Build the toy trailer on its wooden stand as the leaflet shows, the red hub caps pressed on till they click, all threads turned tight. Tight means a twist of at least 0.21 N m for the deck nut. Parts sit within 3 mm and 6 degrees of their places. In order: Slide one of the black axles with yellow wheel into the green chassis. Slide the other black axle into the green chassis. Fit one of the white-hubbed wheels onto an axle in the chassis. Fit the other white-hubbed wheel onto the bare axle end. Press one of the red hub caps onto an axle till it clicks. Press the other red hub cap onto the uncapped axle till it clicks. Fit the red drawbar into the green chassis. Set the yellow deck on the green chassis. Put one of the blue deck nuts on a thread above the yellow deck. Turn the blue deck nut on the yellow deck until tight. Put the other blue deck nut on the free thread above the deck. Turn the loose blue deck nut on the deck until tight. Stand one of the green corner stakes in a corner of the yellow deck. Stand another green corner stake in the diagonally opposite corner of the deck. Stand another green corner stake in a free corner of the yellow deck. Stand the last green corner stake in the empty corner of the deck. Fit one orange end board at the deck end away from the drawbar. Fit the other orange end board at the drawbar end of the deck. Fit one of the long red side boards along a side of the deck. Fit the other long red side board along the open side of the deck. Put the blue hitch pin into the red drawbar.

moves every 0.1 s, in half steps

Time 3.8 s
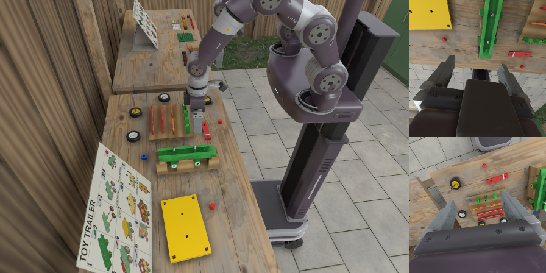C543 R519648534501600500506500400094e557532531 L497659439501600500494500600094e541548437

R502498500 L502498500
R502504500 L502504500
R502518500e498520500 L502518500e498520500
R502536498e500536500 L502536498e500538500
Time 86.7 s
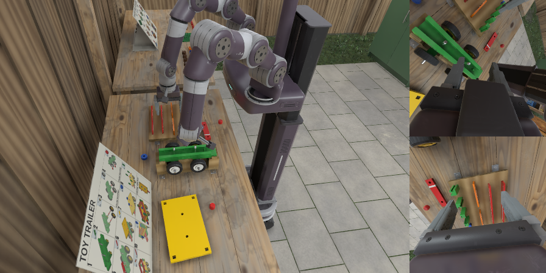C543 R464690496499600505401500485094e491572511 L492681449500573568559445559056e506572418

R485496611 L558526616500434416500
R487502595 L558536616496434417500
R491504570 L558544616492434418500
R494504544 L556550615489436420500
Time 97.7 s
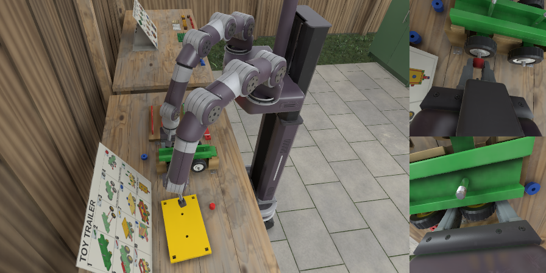C543 R469719461499600506401500484067e496607491 L475718424490572569599499515022e502613405

hold
hold
L503498505
L502498511
L499498514
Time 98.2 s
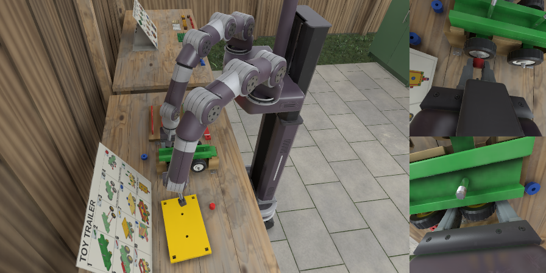C543 R469719461499600506401500484067e496607491 L475718425490572569599499516022e501613405

R502498498 L498498516
R503498495 L501498515
R502498490 L500498516
R503498488 L500498520
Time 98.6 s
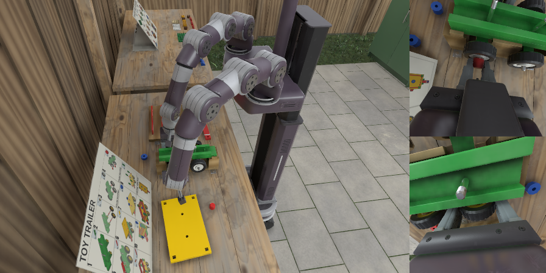C543 R469719461499600507401500485067e496607491 L475718426490573568599499516022e501612406

R503498486
hold
hold
R503498497498498502500 L502498509502500500500
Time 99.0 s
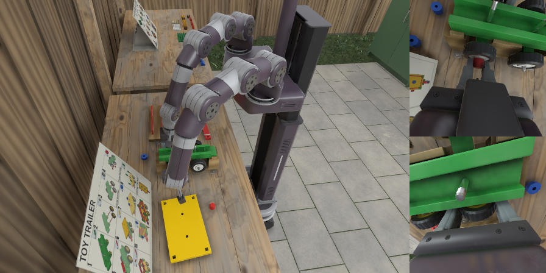C543 R469719461499600508401500485067e496607491 L475718426490573567599499515022e500612406

R502498502500500500500 L504498501500500500500
R501498504 L502498498
hold
hold
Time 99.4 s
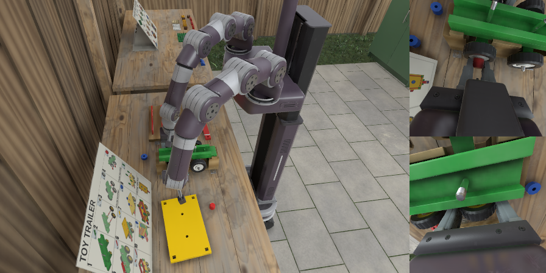C543 R469719461499600508401501484067e496607491 L475718426490573568599499515022e500612406

R501498506500502500515 L502498498498500500523
hold
hold
hold
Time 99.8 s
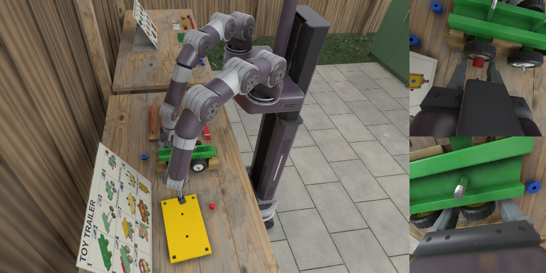C543 R469719461500600508401501485082e495607491 L475718426491573567599499515045e501612406

R502484500 L502488492
R502458498 L505470477
R502438498500498500512 L507454469498504508511
R504430501500496500500 L506446473496512518500
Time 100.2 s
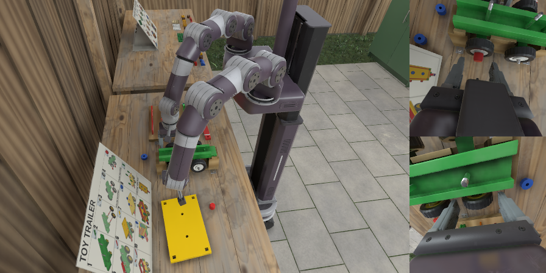C543 R469710460499600508401501484093e496601492 L476712421489573567599503513056e503608404

R503430523500486500500 L507446489490526535500
R501430560500470498500 L510446510484542554500
R502436593499460496500 L514448530479554567500
R501444613499458496500 L516450538474558572500
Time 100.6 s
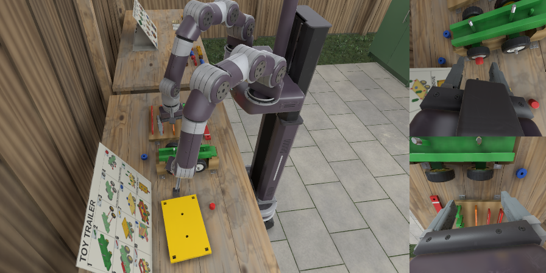C543 R470697473499600506407502463094e496584498 L478701423479575563589540481056e506594405

R501454623498458498500 L519454543469560573500
R503460626500458498500 L520458548468562571500
R503464626500460498500 L520462549466562570500
R502466628501462496500 L520464549464560568500
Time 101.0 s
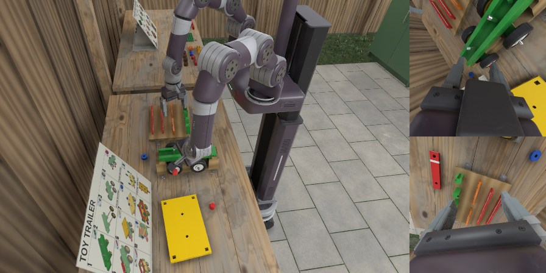C543 R470689499499600504422502438094e494570513 L481693433466576556543565438056e511582410

R502468630501462496500 L520466549460560567500e523464528
R502470630500462498500 L521466552456560566500e524468532
R502472630500462498500 L521470552453560563500
R502474630500462498500 L521474552451560563500
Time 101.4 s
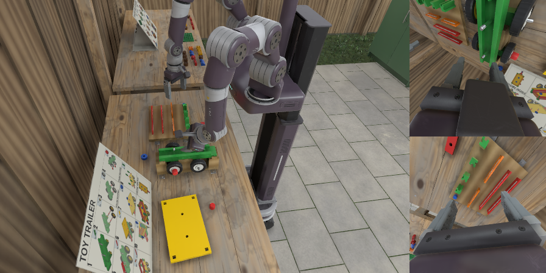C543 R470682525500600503442502419094e492561530 L485687443454574549483547413056e516575417

R502476619500466498500 L519480545455552555500
R502482601502472500500e501488543 L515490534464542543500e529502535
R502484584502476500500e492482554 L510496527470534534500e544508551
R500484584500476498500e495482558 L509502523473528529500e562516569
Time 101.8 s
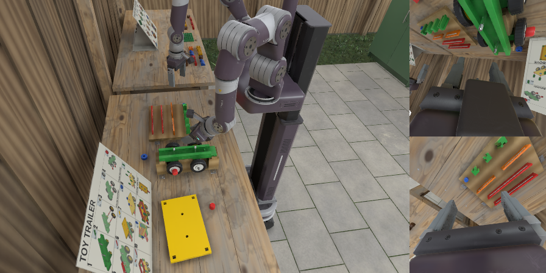C543 R471679544500600502459502409094e492555545 L488685450445570545448513416056e524575427

R501482605500472498500e500484572 L510512519479520522500e561526565
R503482624500466500500 L511518515487512513500e543530545
R501482631500464500500 L506510510495506505500e521518523
R501486631500462498500 L503504505
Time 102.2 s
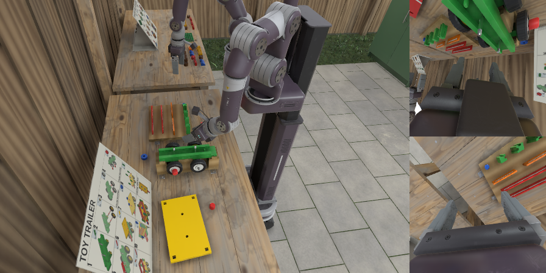C543 R471675569500600500482500402094e494553561 L489688452442569543441501420056e533580436

R502490630502462498500 L502500500
R500496627502462500500
R501504621502462500500
R504512601500468498500
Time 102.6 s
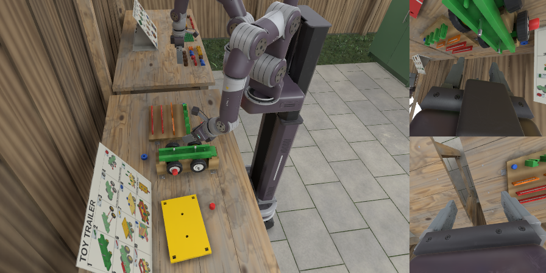C543 R471675593500600499510499400094e496554578 L489688452443569544441501420056e533580437

R504520566502480498500
R501522533502492500500
hold
R502502502502500500500
